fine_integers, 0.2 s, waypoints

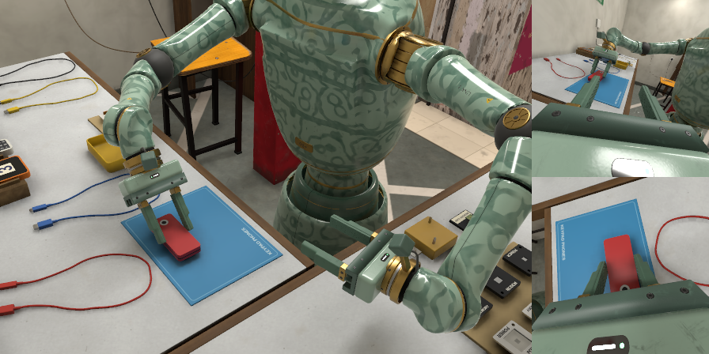R 632 94 33, 6 65 -75, 99 -11 -1, 47. L 524 353 129, 11 -99 1, -99 -11 2, 70. Base. Camera 1046 725 717, -58 -56 -60, -71 70 3
63217,9381,3333,-19108,-17133,-7069,4721,52407,35334,12923,12863,-11349,12821,7000,0,0,0

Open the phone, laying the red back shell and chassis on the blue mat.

62431,10257,6261,-18937,-17276,-6995,3716,52694,34459,12653,12857,-11362,12828,7000,-12,3,1
